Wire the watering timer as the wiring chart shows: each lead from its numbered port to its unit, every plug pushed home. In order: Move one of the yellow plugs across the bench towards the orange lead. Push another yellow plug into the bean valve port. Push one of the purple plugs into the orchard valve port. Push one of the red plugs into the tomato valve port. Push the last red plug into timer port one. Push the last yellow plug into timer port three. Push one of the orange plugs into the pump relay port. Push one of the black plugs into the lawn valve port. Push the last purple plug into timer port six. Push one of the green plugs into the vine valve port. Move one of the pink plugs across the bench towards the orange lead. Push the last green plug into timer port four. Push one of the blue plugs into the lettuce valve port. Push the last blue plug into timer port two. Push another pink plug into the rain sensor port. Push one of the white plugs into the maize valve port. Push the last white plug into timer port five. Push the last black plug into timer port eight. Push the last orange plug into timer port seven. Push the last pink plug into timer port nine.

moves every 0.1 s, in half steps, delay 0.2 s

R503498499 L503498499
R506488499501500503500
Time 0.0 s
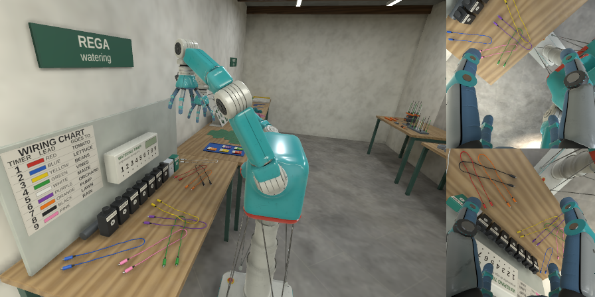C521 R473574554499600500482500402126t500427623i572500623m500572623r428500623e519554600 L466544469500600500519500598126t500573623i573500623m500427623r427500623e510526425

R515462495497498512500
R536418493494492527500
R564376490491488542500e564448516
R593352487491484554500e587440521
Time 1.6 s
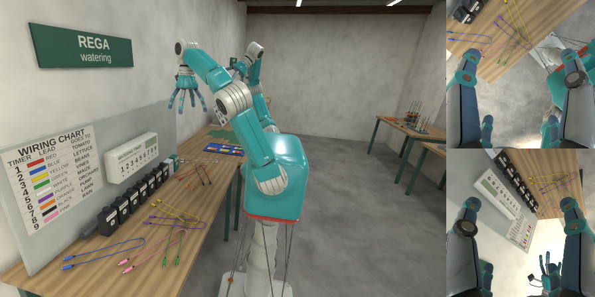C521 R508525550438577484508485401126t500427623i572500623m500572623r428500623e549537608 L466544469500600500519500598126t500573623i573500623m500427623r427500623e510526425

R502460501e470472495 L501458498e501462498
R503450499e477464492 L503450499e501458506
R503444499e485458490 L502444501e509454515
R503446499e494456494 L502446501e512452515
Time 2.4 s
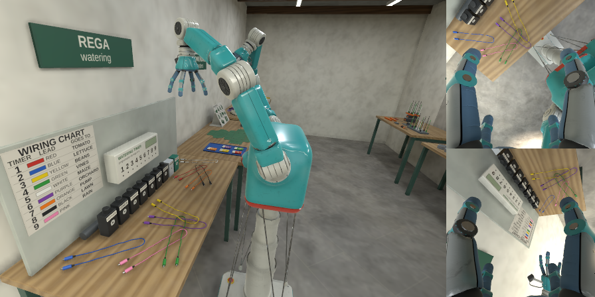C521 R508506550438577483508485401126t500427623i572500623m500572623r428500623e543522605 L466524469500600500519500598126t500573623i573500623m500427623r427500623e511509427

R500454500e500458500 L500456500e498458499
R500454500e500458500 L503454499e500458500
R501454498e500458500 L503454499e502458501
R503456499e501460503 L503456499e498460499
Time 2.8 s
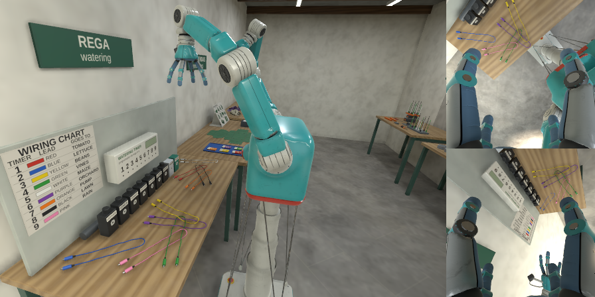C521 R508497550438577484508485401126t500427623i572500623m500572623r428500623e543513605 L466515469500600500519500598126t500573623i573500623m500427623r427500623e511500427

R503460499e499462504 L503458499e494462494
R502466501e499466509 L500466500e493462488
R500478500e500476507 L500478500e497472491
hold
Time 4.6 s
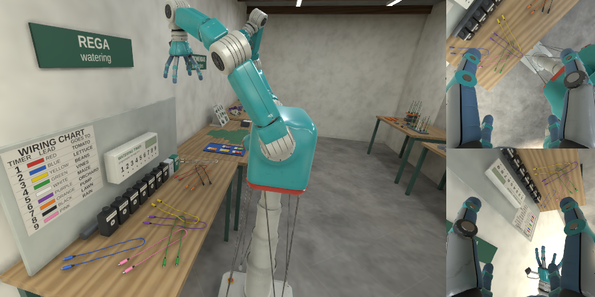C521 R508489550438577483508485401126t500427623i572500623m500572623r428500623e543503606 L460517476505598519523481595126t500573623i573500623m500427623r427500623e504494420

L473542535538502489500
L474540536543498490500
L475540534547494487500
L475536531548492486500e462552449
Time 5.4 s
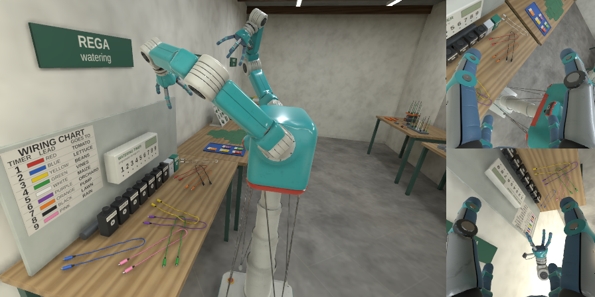C521 R508489550438577483508485401126t500427623i572500623m500572623r428500623e543503606 L446534491515561578504421561126t500573623i573500623m500427623r427500623e489513401

L457512493550464482500e492564435
L451512480548458481500
L446514465545454479500
L445518449540450479500
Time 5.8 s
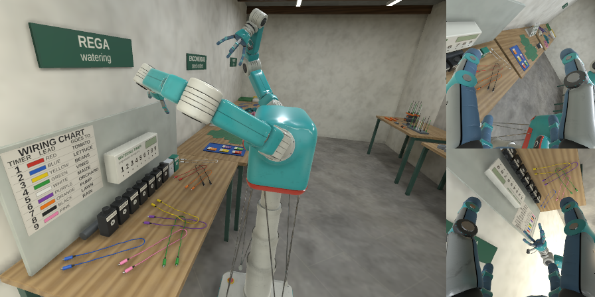C521 R508489550438577483508485401126t500427623i572500623m500572623r428500623e543503606 L436537489495527596480406526126t500573623i573500623m500427623r427500623e488526388

L444526439537446476500
L446540433532444473500
L447562439526444464500
L449594457521446449500
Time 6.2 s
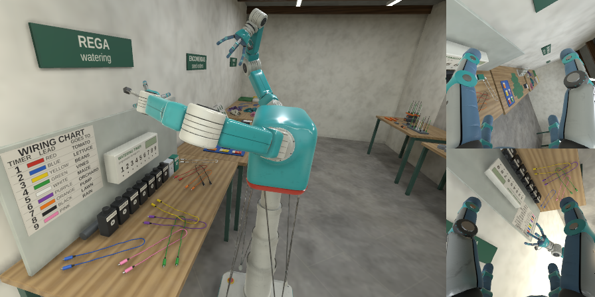C521 R508489550438577483508485401126t500427623i572500623m500572623r428500623e543503606 L425543478464508593462408493126t500573623i573500623m500427623r427500623e492538375

L457634481516448432500
L470668495510448418500e472538517
L484684487509446410500e470546521
L500682464509438406500e477554513
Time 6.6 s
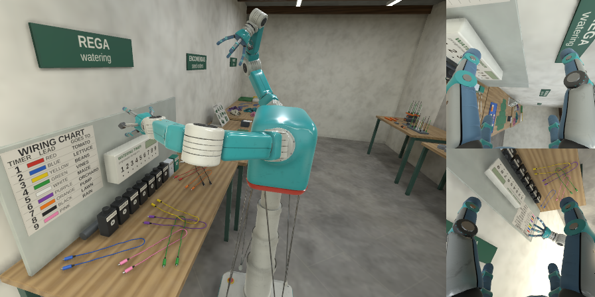C521 R508489550438577484508485401126t500427623i572500623m500572623r428500623e543503606 L415571471437522574433437461126t500573623i573500623m500427623r427500623e489547374

L508660436513430411500e489554502
L517638420517424416500e500552493
L527618415518418421500e505550489
L540602421517418427500e507546490
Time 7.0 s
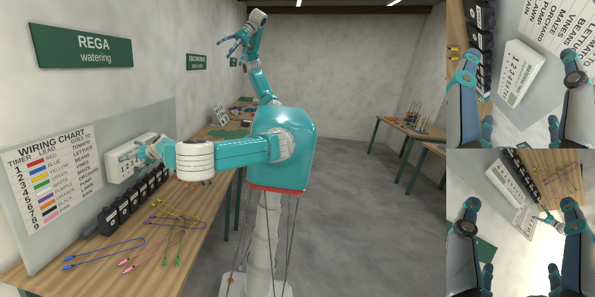C521 R508489550438577483508485401126t500427623i572500623m500572623r428500623e543503606 L416608459434560545438491422126t500573623i573500623m500427623r427500623e487559375

L549584432515420433500e508546491
L556570444513424439500e506542494
L558554452511430447500e509538494
L559544457507436452500e509534494
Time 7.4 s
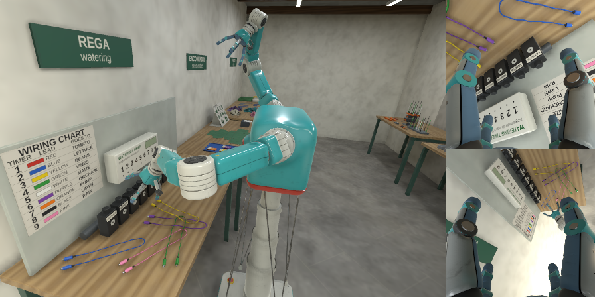C521 R508489550438577483508485401126t500427623i572500623m500572623r428500623e543503606 L428630442455588517504521402126t500573623i573500623m500427623r427500623e489569373

L557532464504442457500e509534497
L556528470502448461500e509532497
L553520475500454467500e506522499
L548516479497460472500e507522497
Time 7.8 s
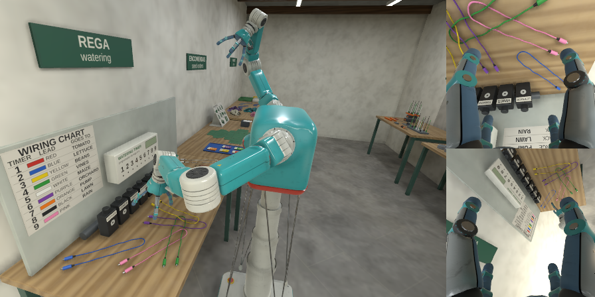C521 R508489550438577483508485401126t500427623i572500623m500572623r428500623e543503606 L441638434479598506550516415126t500573623i573500623m500427623r427500623e491576371

L541508481496466476500e506520499
L536506485497472479500e506516499
L529504488497480483500e507514497
L520500492498486489500
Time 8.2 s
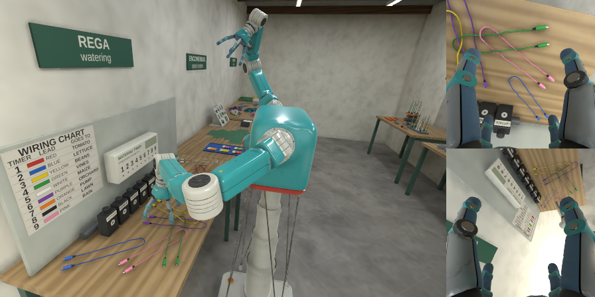C521 R508489550438577484508485401126t500427623i572500623m500572623r428500623e543503606 L449640431494600501569505428126t500573623i573500623m500427623r427500623e492580371

L513498494498490492500
hold
hold
hold
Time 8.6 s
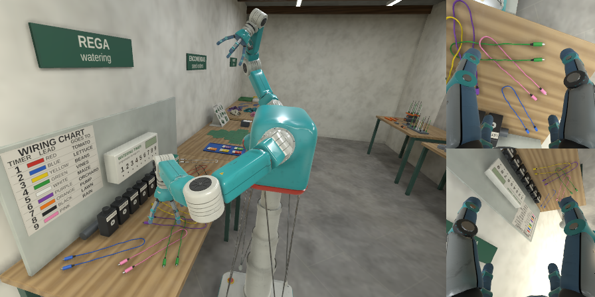C521 R508489550438577484508485401126t500427623i572500623m500572623r428500623e543503606 L452641429500600500575500433126t500573623i573500623m500427623r427500623e493581371

hold
L503496499
L503494499
hold
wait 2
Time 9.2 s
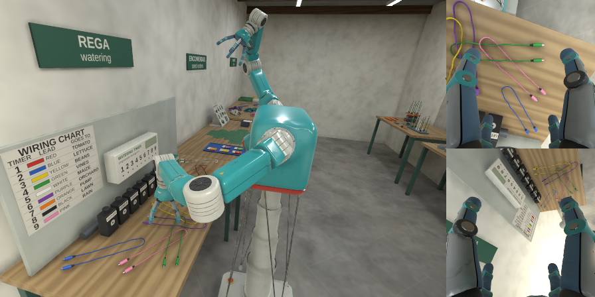C521 R508489550438577484508485401126t500427623i572500623m500572623r428500623e543503606 L452641429500600500574500433126t500573623i573500623m500427623r427500623e493581371

B500500497
B500500487
B499500473
R504496501 L503496502 B498499459
L503496502 B498498449
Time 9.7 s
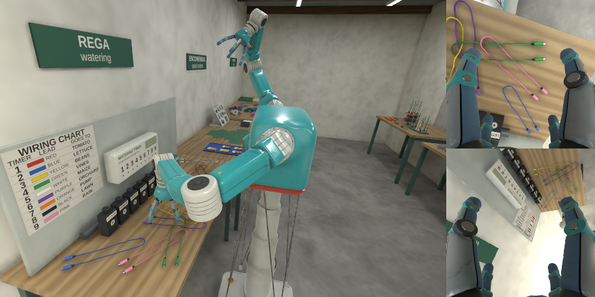C521 R509489551438577486504485401126t500427623i572500623m500572623r428500623e547503607 L450641433500600500572500431126t500573623i573500623m500427623r427500623e489581373

L501496503 B498497440
R499498502 B498496431
B498494424
B498493422
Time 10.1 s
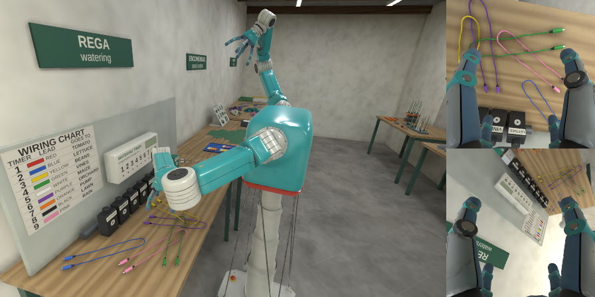C521 R521489559436577496488485402126t500427623i572500623m500572623r428500623e566503607 L442640452500600500560500420126t500573623i573500623m500427623r427500623e470581386

L502498501 B498490422
B498488423
B498486427
R502498501 B499484432
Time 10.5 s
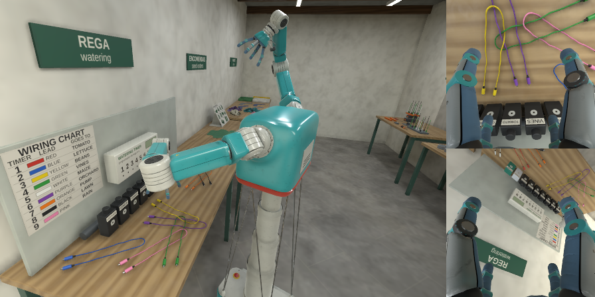C521 R537489566437577510467485407126t500427623i572500623m500572623r428500623e591503603 L437640478500600500541500409126t500573623i573500623m500427623r427500623e450581408

L501496498 B501482440
B501480450
B502479465
L499498497 B503477478
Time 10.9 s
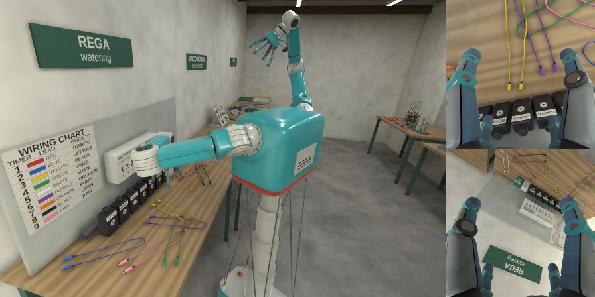C521 R550489568439577521452485414126t500427623i572500623m500572623r428500623e610503596 L436640499500600500525500403126t500573623i573500623m500427623r427500623e437581428

R498496499
L499498497
R501496496 L501496496
hold
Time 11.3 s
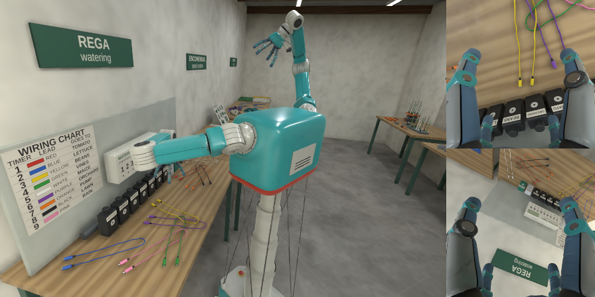C521 R552489570440577523448485416126t500427623i572500623m500572623r428500623e614503594 L436641505500600500521500402126t500573623i573500623m500427623r427500623e434581434

hold
hold
hold
hold
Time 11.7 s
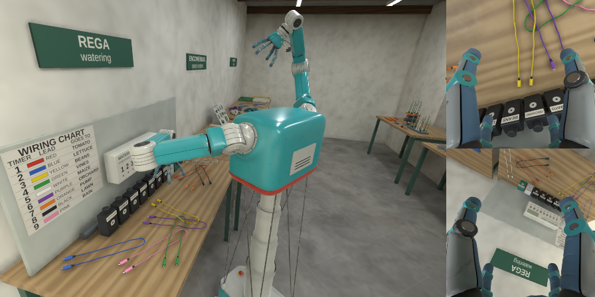C521 R552489569440577523448485416126t500427623i572500623m500572623r428500623e613503594 L436640504500600500521500402126t500573623i573500623m500427623r427500623e434581432

hold
hold
L489504510502500501500t500494500i494500500m500506500r506500500 B500500500
L476514518504500505500t500488500i488500500m500512500r512500500
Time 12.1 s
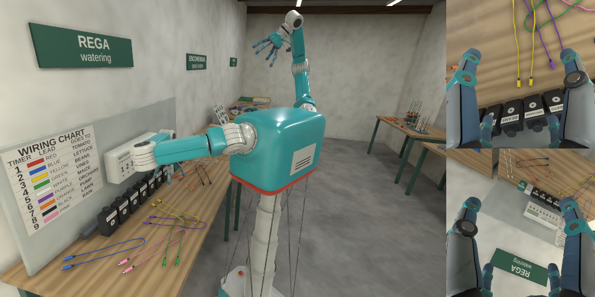C521 R551489569440577523449485416126t500427623i572500623m500572623r428500623e613503594 L436641504500600500522500402126t500572623i573500623m500427623r427500623e435581432

L472532520506500509500t500488500i488500500m500512500r512500500
L471554519507500512500t500491500i489500500m500511500r511500500
L470578524508502513500t500494500i489500500m500511500r511500500
L468592527509502515500t500495500i489500500m500511500r511500500
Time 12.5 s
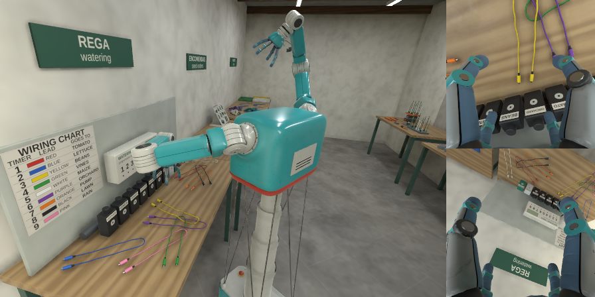C521 R552489569440577523449485416126t500427623i572500623m500572623r428500623e613503594 L429650508494600504521505402103t500559624i558500624m500442624r442500624e435585435

L470592524509500515500t500495500i489500500m500511500r511500500
L471582522510500514500t500494500i489500500m500511500r511500500
L471568522508502513500t500493500i489500500m500511500r511500500
L471554522508502510500t500492500i488500500m500512500r512500500
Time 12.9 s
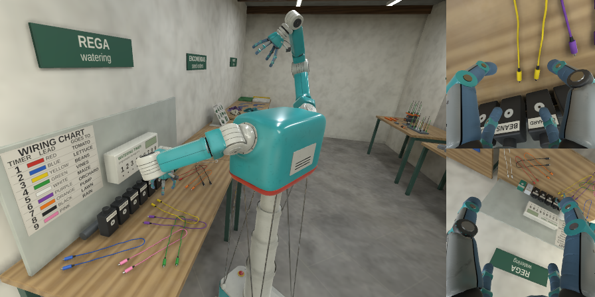C521 R552489569440577523449485416126t500427623i572500623m500572623r428500623e613503594 L423668513485598510520513403086t500553624i547500624m500453624r453500624e438596439

L478540515506500506500t500491500i488500500m500512500r512500500
L487530508t500491500i495500500m500505500r505500500
L495514504t500489500i495500500m500505500r505500500
Li498500499m500502499r502500499
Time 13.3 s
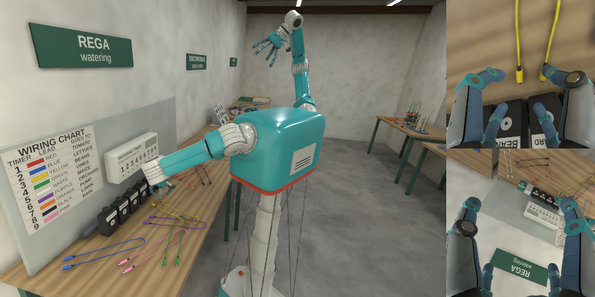C521 R551489569440577523449485416126t500427623i572500623m500572623r428500623e613503594 L418678517480597513518517403064t500542624i534500624m500466624r466500624e441602444

Lt500494499i487500497m500513497r513500497
Lt500496500i498500500m500502500r502500500
L501500498t500494499i494500499m500506499r506500499
L503518499499498502500t500497500i499500501m500501501r501500501
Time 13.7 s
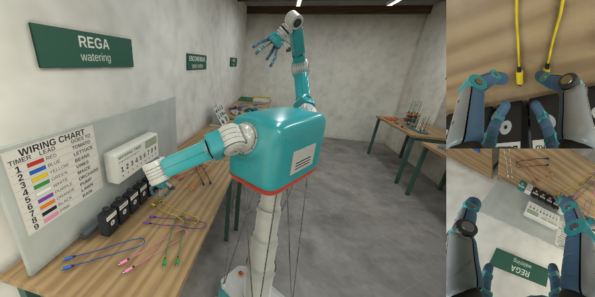C521 R551489569440577523449485416126t500427623i572500623m500572623r428500623e613503594 L418679517480597513518517403047t500533623i528500622m500472622r472500622e441602444

L504536501t500495500i496500501m500504501r504500501
L506540502t500496500i497500501m500503501r503500501
L504534501t500495500i495500500m500505500r505500500
L503524499t500495500i494500500m500506500r506500500
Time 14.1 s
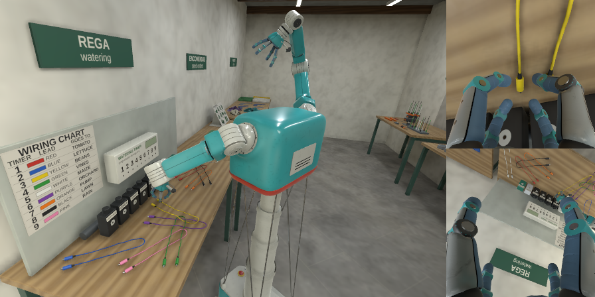C521 R552489569440577523449485416126t500427623i572500623m500572623r428500623e613503594 L418685517480597513519517403040t500528623i525500623m500475623r475500623e443605446

L501514498t500495500i494500500m500506500r506500500
L501506498t500495500i495500500m500505500r505500500
L501504498t500496501i494500500m500506500r506500500
Lt500496501i494500500m500506500r506500500
